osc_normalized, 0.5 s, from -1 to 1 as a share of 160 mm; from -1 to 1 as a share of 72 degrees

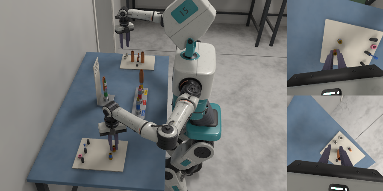R 545 -486 960, 0 0 -100, -76 -65 0, 35. L 395 410 877, 1 0 -100, 90 43 0, 15. Base. Camera 78 1370 2008, 13 -77 -62, -98 -18 1

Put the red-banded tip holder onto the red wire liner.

[0.000, 0.000, 0.000, 0.000, 0.000, 0.000, 0.45, -0.053, -0.347, 0.401, 0.000, 0.003, 0.265, 1.00, 0.000, 0.000, 0.000]
